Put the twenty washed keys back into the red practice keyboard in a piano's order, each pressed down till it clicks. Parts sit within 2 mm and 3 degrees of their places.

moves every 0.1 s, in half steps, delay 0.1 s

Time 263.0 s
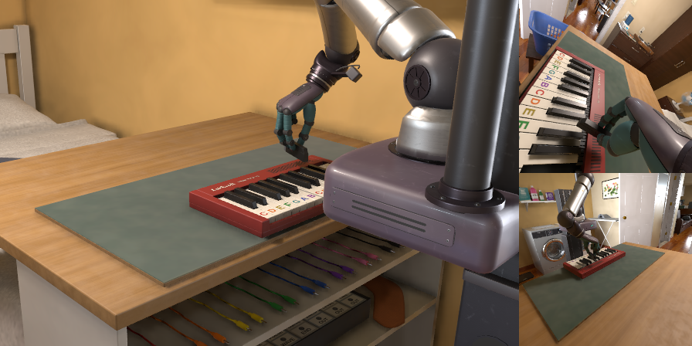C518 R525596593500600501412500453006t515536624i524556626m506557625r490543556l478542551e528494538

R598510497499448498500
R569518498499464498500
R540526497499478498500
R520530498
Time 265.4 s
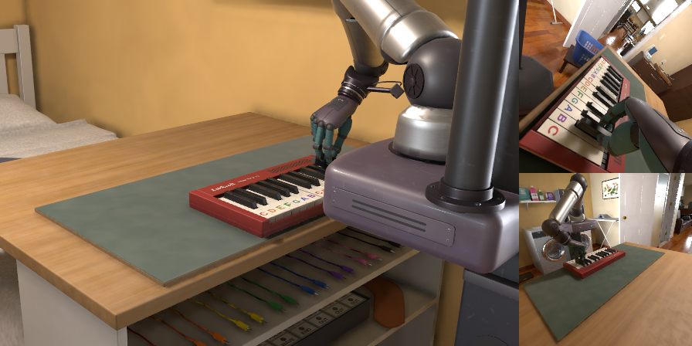C518 R542603593490599505429497430006t515536624i524556626m506557625r490543556l478542551e538501546

R503512493t503513496i499493498m499493497
R502512496
R502512499498500497500
R498512501495500491500
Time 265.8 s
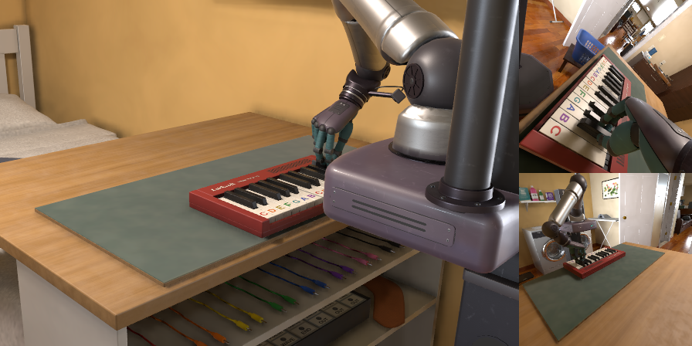C518 R542606592489599506429496430006t515536624i524556626m506557625r490543556l478542551e538502547

R497510502491500489500
R496506500491500489500t502510497i499495498m500496498
Rt501503499i500498499m500498499
Rt500499500i500501500m500501500
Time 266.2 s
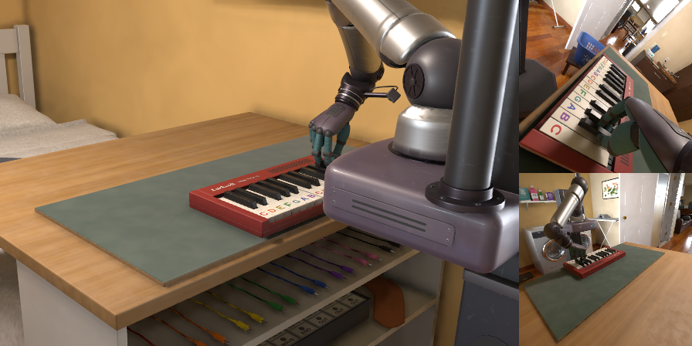C518 R542607592495600501429497430006t515535624i524557626m506557625r490543556l478542551e537505548

Rt500497500i500503500m500504500
Rt500496500i500505500m500506500
Rt500496500i500507500m500507501r500498504l501498502
R499498498i500505500m500507501r500499504l500499503
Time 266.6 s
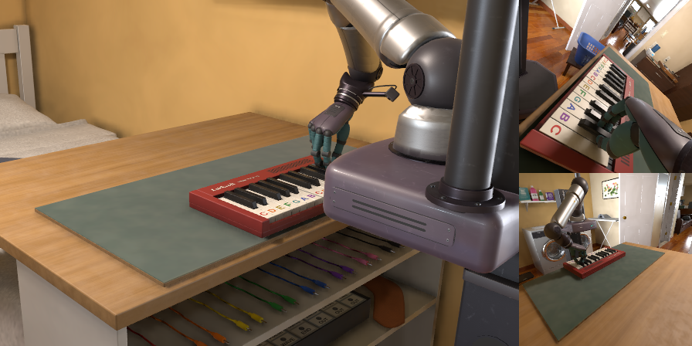C518 R542607593496600501429498430013t515531624i524559626m506558624r490543556l478542551e537505548

Rt500500499m501507502r500498507l501498506
Rt500501500i500504500m501507502
R498500497m501507502r500500504l500500503
Ri500504500r500500502l500500502
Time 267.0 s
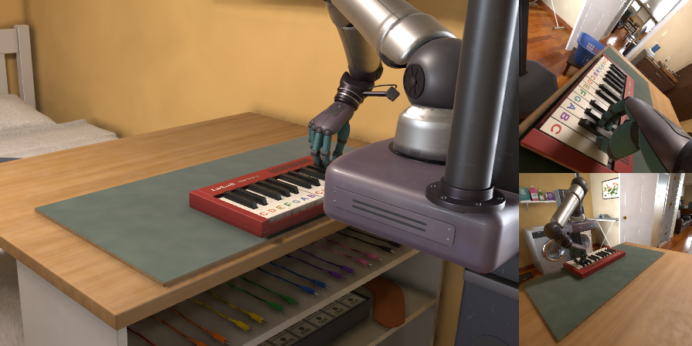C518 R542607593496600501429498430016t515530624i524561625m506561624r490540563l479539557e537505548

Ri500504501m500507502r500500502l500500502
Rm500507503
hold
Ri500504501m501507503r500500501
R497494495
R497482495m501508503
R497476495499498498500t500506500i501498501m500498501
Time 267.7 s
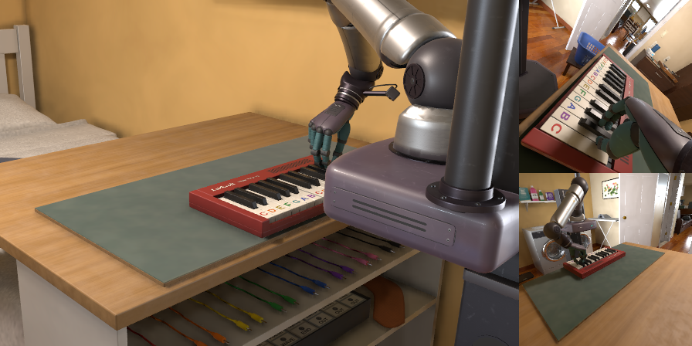C518 R542607593496600501429498430018t515530624i523563625m507563625r490541566l478539559e537505548

R502478499498498497500i501496500m500495500
R507484503499496494500i500494500m499492499
R508492505499496494500t500505500i500493500m500493499
R507500503500496496500t500505500m500494500
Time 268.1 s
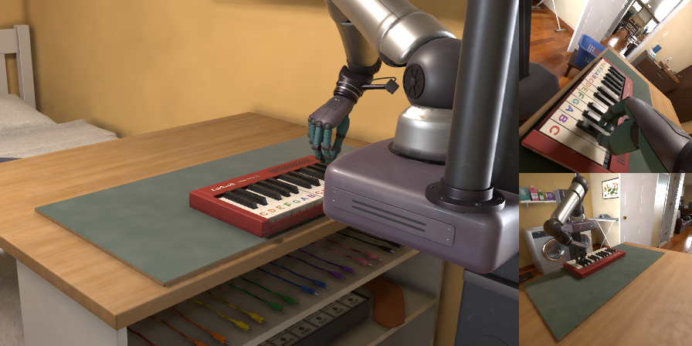C518 R543603593498600500430499429008t515536625i524560626m506559626r490541566l478539559e536504547

R503506501i500493500m500494500
R502512499499498498500t500505500i500494500m500494500
R501518497t500505499i499495499m500497499
R500524496t501510497i498494498m500495498r500500497l500500498
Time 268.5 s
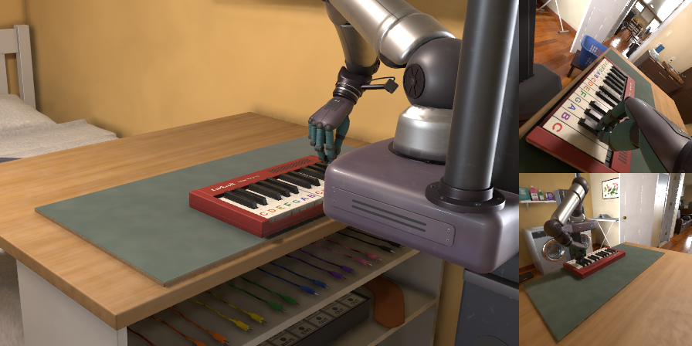C518 R543605594500600499431499428000t515541625i524552626m506552626r490541566l478539559e536505547

R499528494t501512496i498494497m499495497l501500497
R498532497t500505498i499497499m500497499r500500497
Rm500499499r500500497l501501498
R500530500i500499500m500499500r500500497l500500498
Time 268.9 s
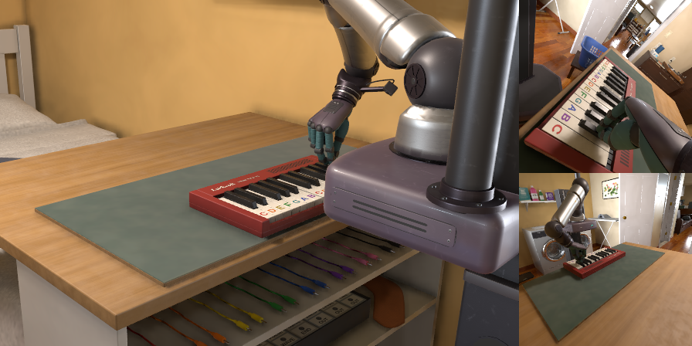C518 R543606593500600499431499428000t514542625i523549625m506550624r490541563l479540557e536506548

Rt502510497i500498499m500497499r500501498l500501498
Rt502515495i499496498m499495498r500501498l500500498
Rr500501497l500501498
R503528501l500501498
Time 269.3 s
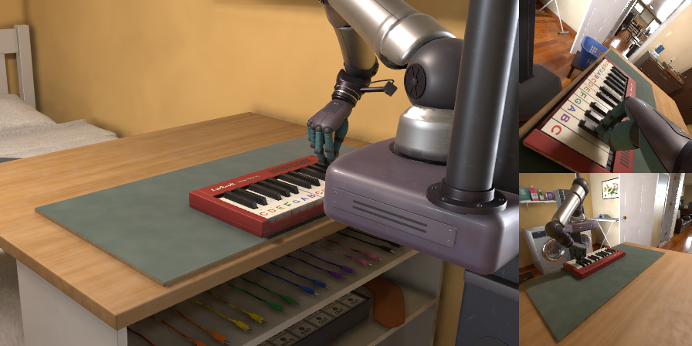C518 R542606592499600499431499428000t514542624i523548624m506549624r490541560l479540554e536506548

R502522503r500501497l500501498
R504510502l500501498
R504482500
R509444495t502513495i499497499m500496498r499501499
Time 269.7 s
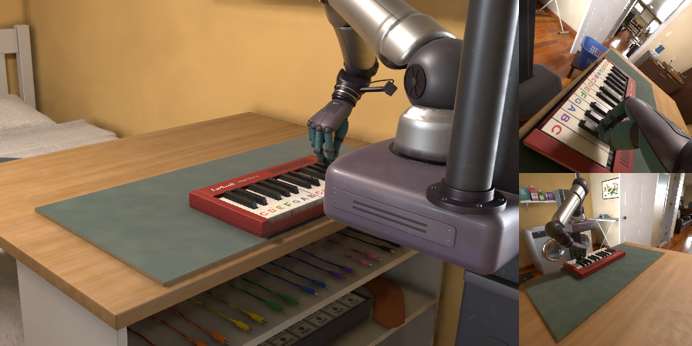C518 R543606593500600499431499428000t514543624i523549624m506550625r490542557l478542551e535506548

R524398478t501502499i500505501m501505500r499500501l501499501
R540366462t500481501i501521502m501520501r500497503l500499502
R551370449t500466501i501532501m500532501r500499505l501498507
R553390445i501528500m500524501r500499505
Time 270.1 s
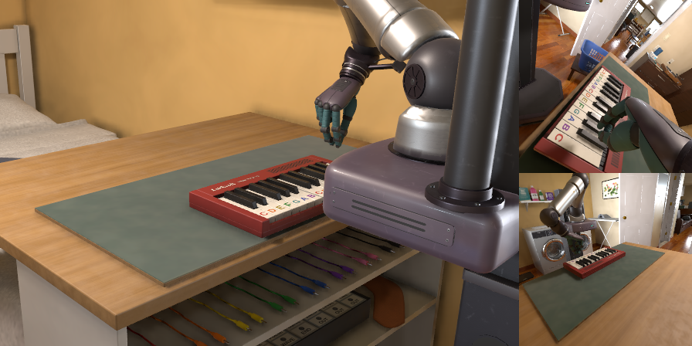C518 R547590589500600500431500428011t515536625i524562627m507562626r490541558l478541553e536496543

R542426457t500481499i499516498m500516499l500499505
R527456472r500500502l500499502
Rr500500502
R506492494i500501500r500500502l501500501
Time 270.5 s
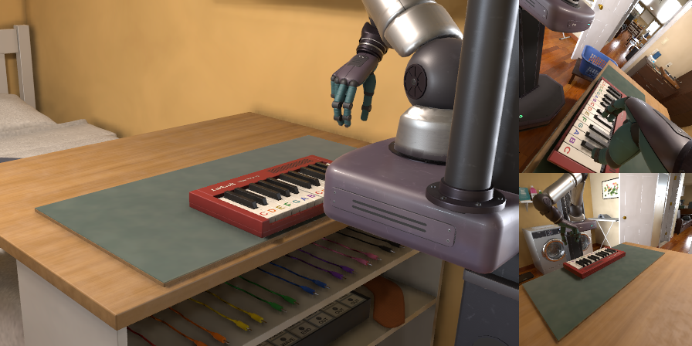C518 R553578583500600500431499428058t515510624i524584625m506583625r490541563l478539559e537485536

Rr500500502
Rr500500502l500500501
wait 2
Rt505502501i500503500m500501500
Rt529517499i501516498m500512502r500499507l501500501
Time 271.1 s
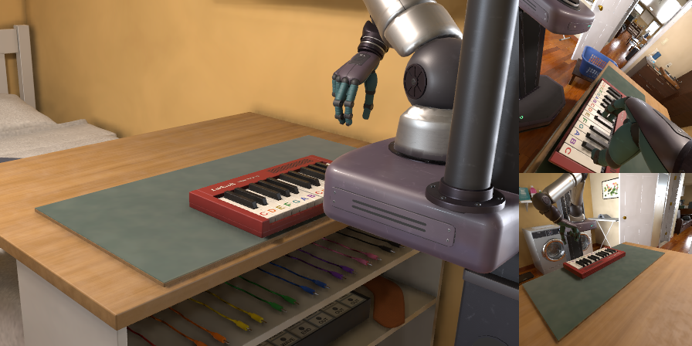C518 R554577582500600499431499428060t515510624i524584625m507584625r490540566l478539560e537485536

Rt551541487i502540488m499536498r499507532l500500514
Rt550562469i502546480m499550491r494547553l492522540
Rt521571456i502538477m498548482r494592533l481564537
Rt491559460i501520483m498529483r494592502l480581509
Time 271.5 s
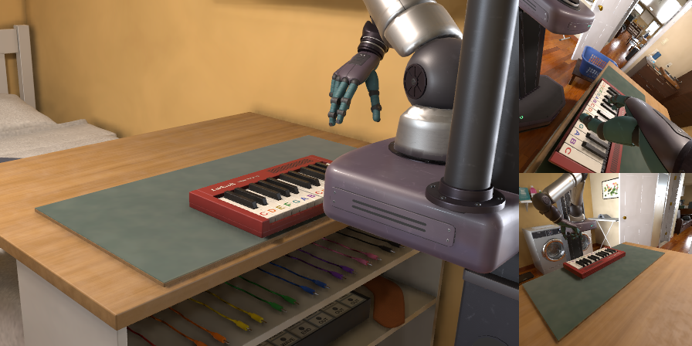C518 R554577582500600499431499428055t572557606i526628611m506627622r488563614l477547590e537485536

Rt483533477i501510490m499513490r497556482l486559488
Rt493509493i499501500m500502498l496522487
Rt497493506i493477519m499482511r500494504
Rt494479513i489445530m499429514r502455517l502479512
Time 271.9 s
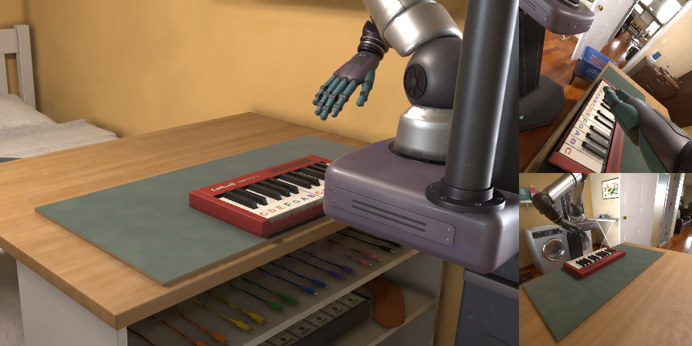C518 R554577582500600499431499428028t560601575i526641600m504646609r483639604l458618590e537485536

Rt481466512i492420523m501403480r505413497l511443510
Rt470457502i497432507m502424457r506415460l518425480
Rt472463494i500461498m503466454r505449447l515445459
Rt480478494l510478462
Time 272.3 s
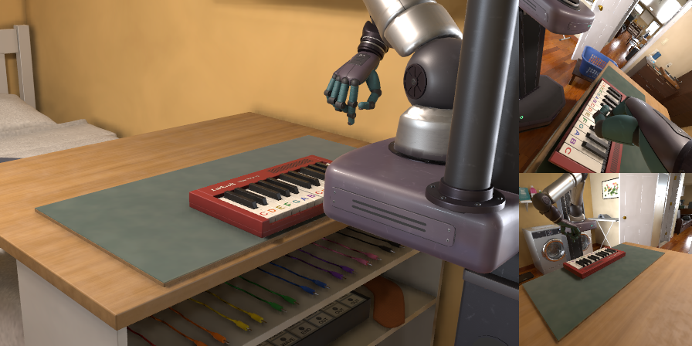C518 R554577582500600499431499428000t537562587i516558627m505547588r489544589l471547589e537485536

Rt491490497i500496499
Rt496496499m500500498r500500496l501500495
R501500497500502500500t498497498i501496499
R502502499500506500500
